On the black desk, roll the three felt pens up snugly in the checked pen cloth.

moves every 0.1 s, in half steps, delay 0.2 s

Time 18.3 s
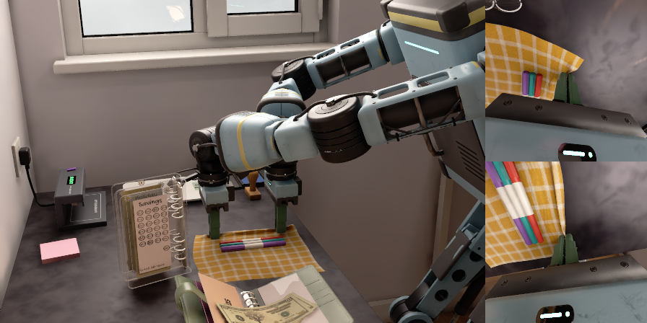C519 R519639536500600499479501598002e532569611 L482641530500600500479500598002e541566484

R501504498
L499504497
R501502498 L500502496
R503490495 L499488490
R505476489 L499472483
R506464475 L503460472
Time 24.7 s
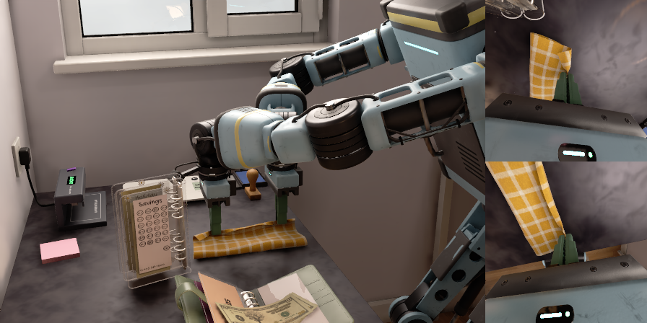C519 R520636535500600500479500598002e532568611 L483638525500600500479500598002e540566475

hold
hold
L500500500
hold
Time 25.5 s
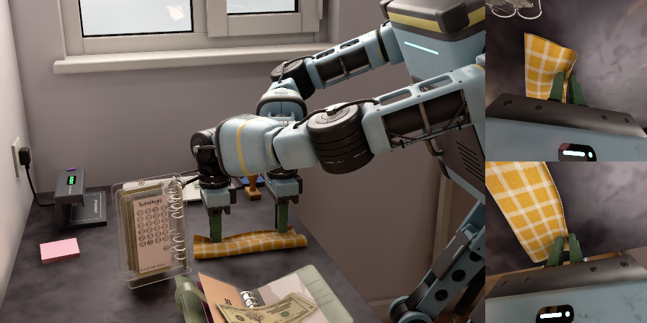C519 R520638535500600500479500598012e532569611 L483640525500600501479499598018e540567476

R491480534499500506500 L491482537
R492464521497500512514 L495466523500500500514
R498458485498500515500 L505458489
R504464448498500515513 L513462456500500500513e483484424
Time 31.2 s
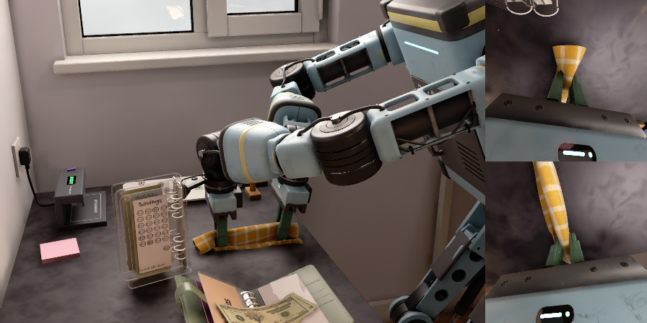C519 R518638528480598509479487597014e530569599 L486640521497599513479486597014e541569460

R502494497537500509500 L498496496537500509500
R503494495539500510500 L500496493537500509500
R504496493538500507500 L501496491537500509500
R504496490536500506500e511486420 L499496490535500508500
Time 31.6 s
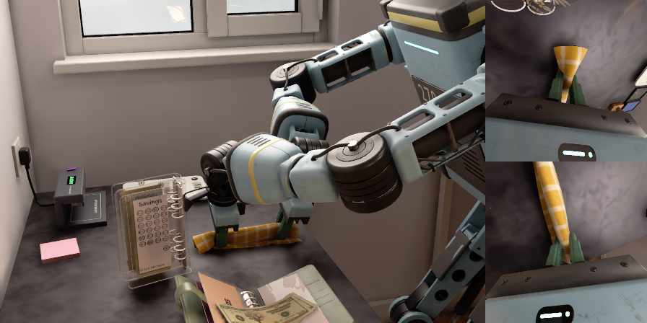C519 R518637528474590535481459589014e530567583 L486639521491591540481459589014e546575447

R503498495521500504500e506484448 L497496493523500505500
R501498498508500502500
hold
hold
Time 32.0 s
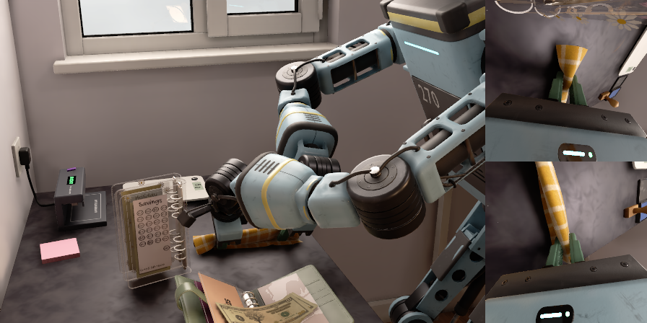C519 R518636526471581550482444581014e532565572 L487638519488583555482444581014e551579441

hold
hold
hold
R505490491483500494500 L501490491483500497500
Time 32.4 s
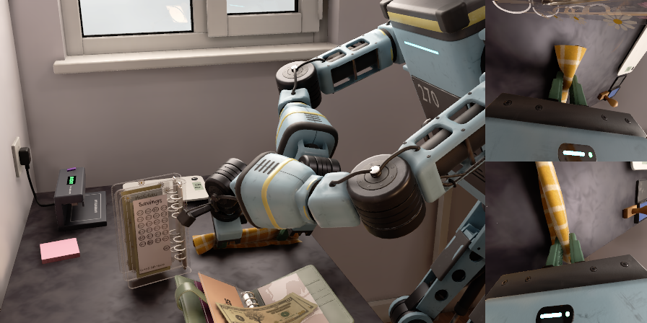C519 R518636526471581550483444581014e532564571 L486638520488583555482444581014e551579441

R507476481467500492500 L504478482468500495500
R506466478460500492500 L504464479460500492500
R507464476459500491500 L506464478459500491500
R506462475460500489500 L506462475459500491500e465444526
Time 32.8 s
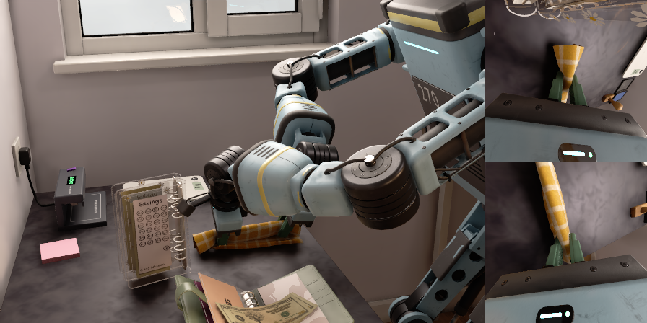C519 R519632523474590535480460589014e529562579 L487634517491591540480459589014e547573442

R506464475461500490500 L506466475460500489500
R503478476462500493500 L505478477460500489500
R505494477460500492500 L505492477460500492500
R505500477460500492500 L505500477460500492500
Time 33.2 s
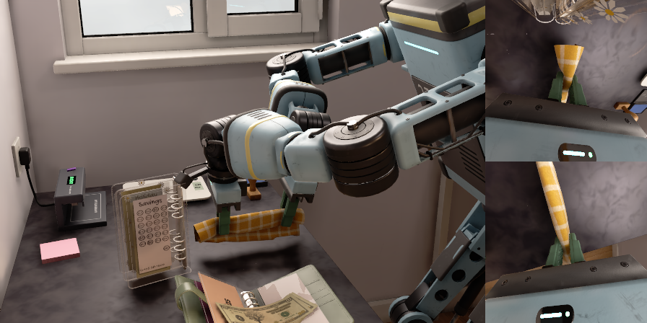C519 R520625518481598507479488597014e528561591 L488627511498599512479488597014e541563448

R505500477460500492500 L505500477461500490500
R505500477462500493500 L506500478461500490500
R505500477463500491500 L507502476460500492500
R503500476463500491500 L505500477460500492500
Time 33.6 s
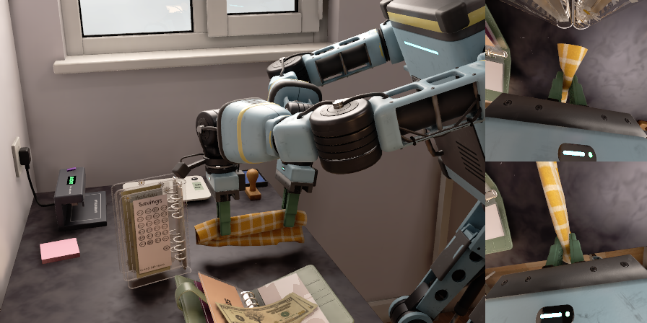C519 R522625513487597479479518596014e530566602 L489627506504599483479517596014e538559459

R505502477460500492500 L506504478461500490500
R505514477460500492500 L506516478461500490500
R504526482464500494500 L507528481465500492500
R500534496 L503534495
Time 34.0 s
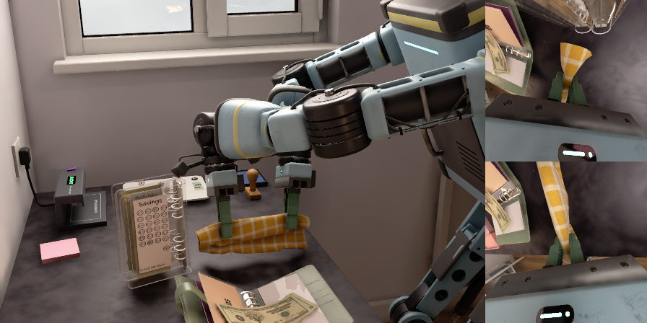C519 R523625509492589456481542589014e533571609 L490627502509591459481542589014e537559469

R495536511502500501500 L500536512500500500500
R492530528520500505500 L494532529518500504500
R490522543531500507500 L492526544533500508500e497502482
R489514549537500509500 L489516552540500508500
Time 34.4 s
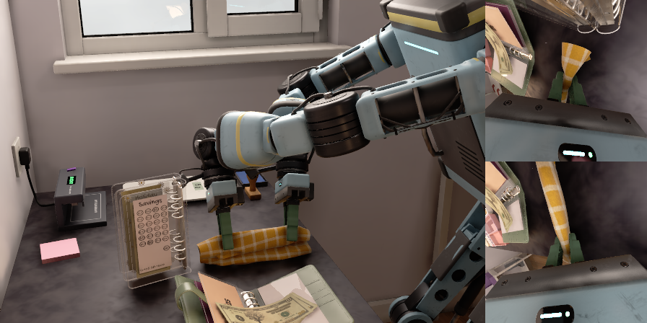C519 R522633510493586450481548586014e537577614 L490635503510588453482548586014e539563480

R489512549538500507500 L489510552540500508500
R490510548538500507500 L490510548538500507500
R490508543540500508500 L490508543537500509500
R492508535539500510500 L492508535537500509500
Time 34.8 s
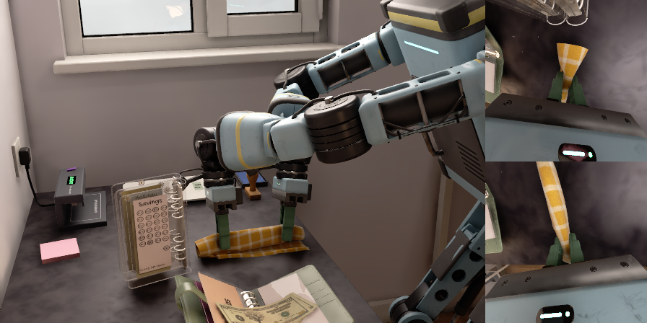C519 R520636519489595471479526594014e535573612 L488637512505597475480525595014e539563475

R494506529537500509500 L492508528537498509500
R495506523540500508500 L495506520539498510500
R497504517540500508500 L496502514539500510500
R499500506540500508500 L498500508540500508500e516520435
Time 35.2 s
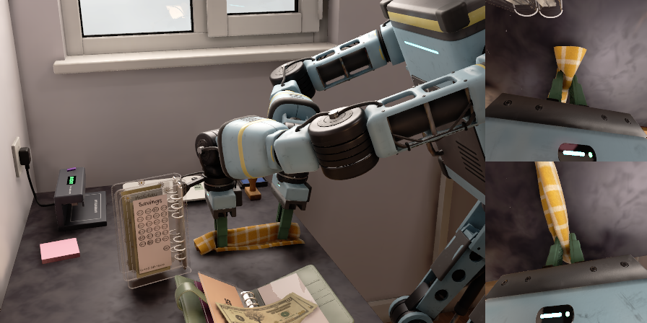C519 R518638527482598502478494597014e531568602 L486639520498600506479494598014e540568463

R499496502540500508500 L499498502538500507500
R502494497537500509500 L500496496537500509500
R503494495537500509500 L500494493537500509500
R502494492537500509500 L500494493539500510500
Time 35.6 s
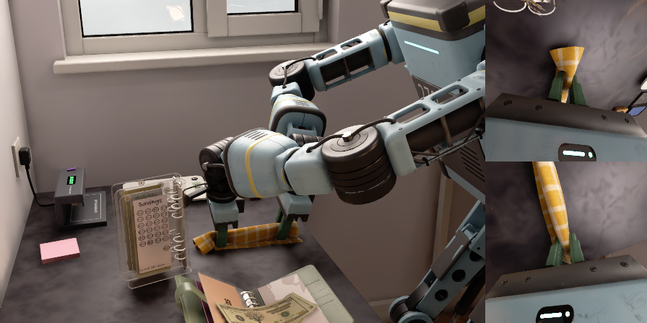C519 R518637528476593529480466592014e530566587 L486639521493594533480466592014e545573450

R502496492535500508500e511486420 L498496492535500508500
R503496495523500505500e507484446 L499498494522500506500
hold
R501500503
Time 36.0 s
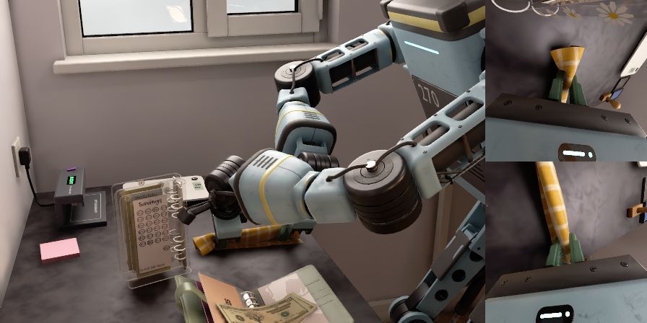C519 R518637526471582549482445582014e531565574 L487638520489584554482445582014e550578442

hold
hold
hold
hold
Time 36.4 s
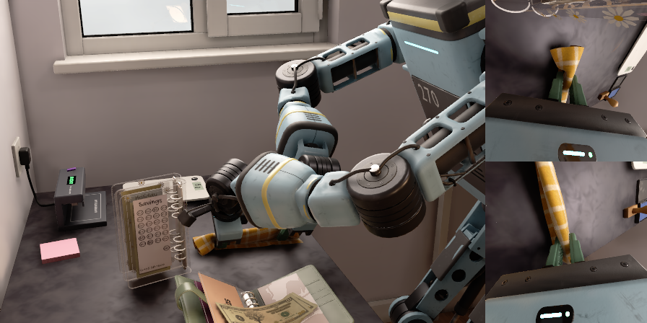C519 R518636527471582550482444581014e532564571 L486638520488583555483444581014e551579440

L498500499
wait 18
R502502501500500500510 L498500499500500500510
R502502501500500500503 L498500499500500500503
R503496495500500500518 L501496494498500499518
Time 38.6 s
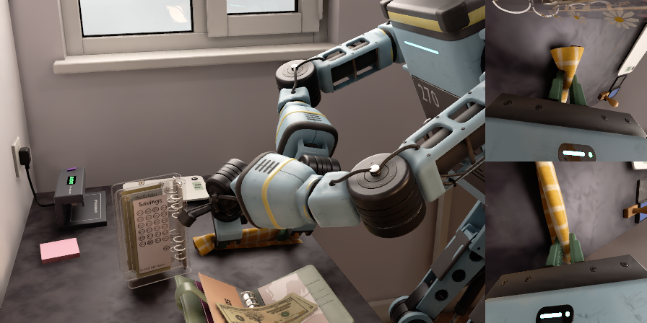C519 R518636526471581550482444581015e532564571 L486638520488582555483443581015e551579440

R504494486 L506490487
R504490474498500499519 L506488475500500500524
R506490466 L506490466
R508484465 L509486466
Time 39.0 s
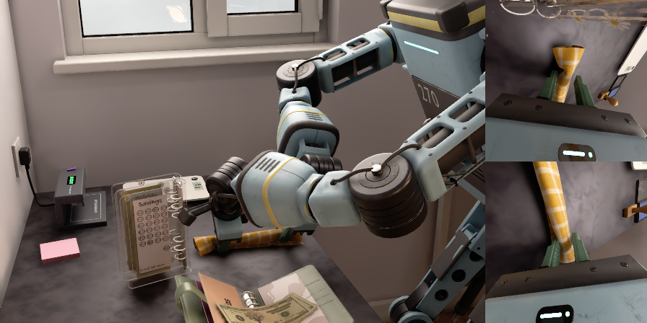C519 R519635524471582550482444581035e532563569 L487636517488583555483444581043e552578437

R508474467 L508474467
R508456479495502497500e493470493 L506458475494500499500e495470474
R510440495482502491500e473444528 L502444485482500496500
R509426520473502486500e459420567 L502430482471500494500
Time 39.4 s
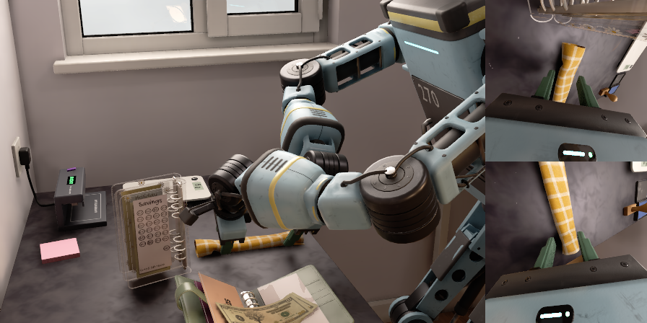C519 R521629517472583549482446582043e533560564 L489631510488584554482445582043e553575431

R508420545470504484500e460426600 L507422469467500492500
R502424565470504484500 L514426447467500492500
R496436580470504484500 L519434427469502493500
R493446587471504482500 L522446418469502493500
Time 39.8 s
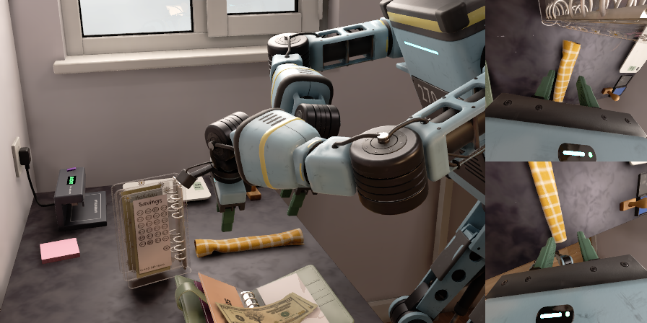C519 R523615523481592533479463590043e526548577 L489617505491593536480463591043e549565430

R492452586471502482500 L522450418469500493500
R493458573472502485500 L522458426467500492500
R495466558472504485500 L517466438467500492500
R498478538480502487500 L512478458475500494500
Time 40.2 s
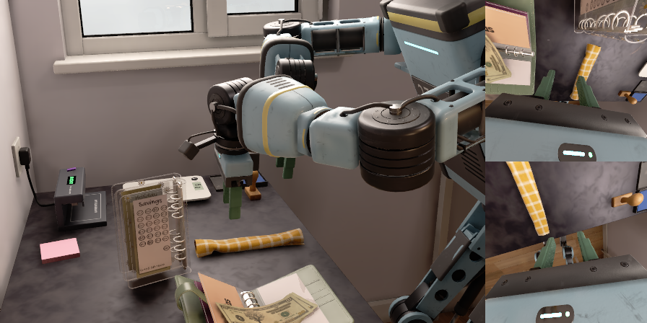C519 R521602543494599510478489597043e527542615 L494604486497599512479488597043e549552423

R498490518490500494500 L505490480489500495500
L501500494497500498500
hold
L499500502
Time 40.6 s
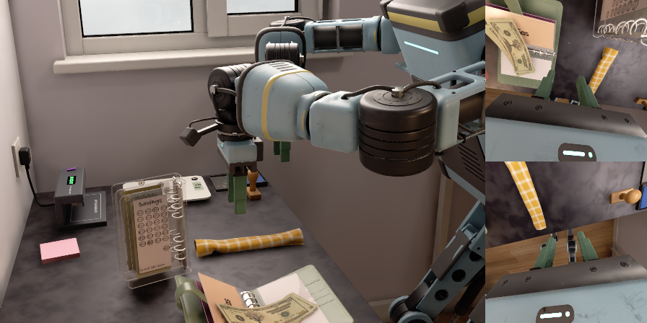C519 R521599548500600500478500598043e530542625 L496601480500600500479500598043e548549423

hold
hold
L499500502e500492500
hold
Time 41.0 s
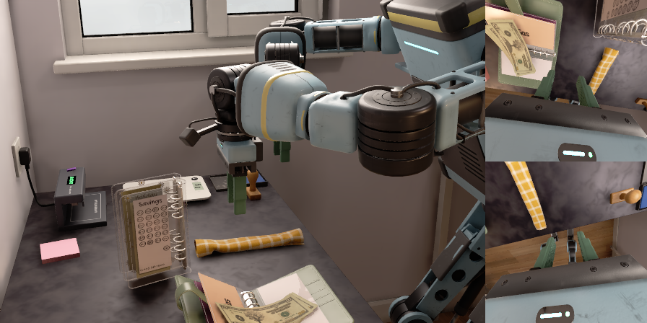C519 R521599548500600500478500598043e530542625 L496601480500600500479500598043e548549424

hold
R500502500
hold
hold
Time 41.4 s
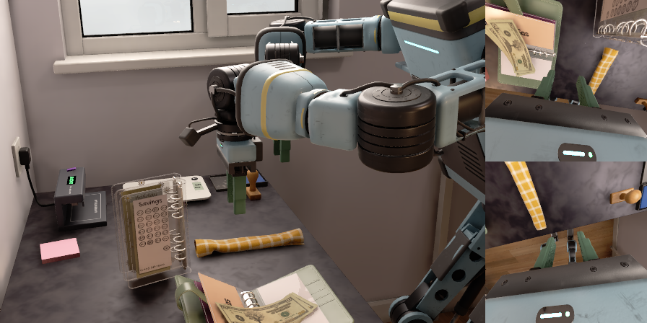C519 R521600548500600500478500598043e530542625 L496601480500600500479500598043e548548424

hold
hold
hold
hold
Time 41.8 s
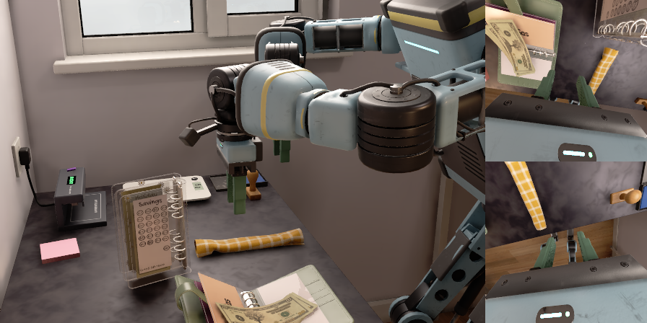C519 R521600547500600500478500598043e530542625 L496601480500600500479500598043e548548424

hold
hold
hold
hold
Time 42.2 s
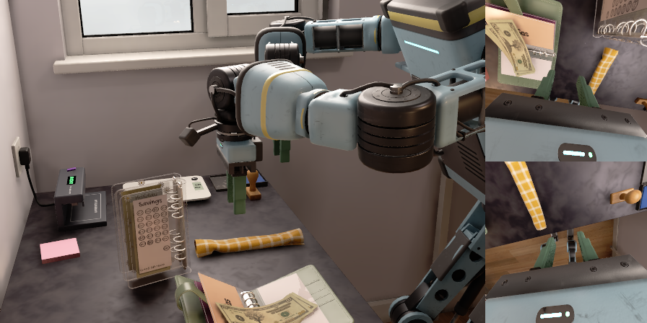C519 R521600547500600500478500598043e530542625 L496601480500600500479500598043e548548424

done
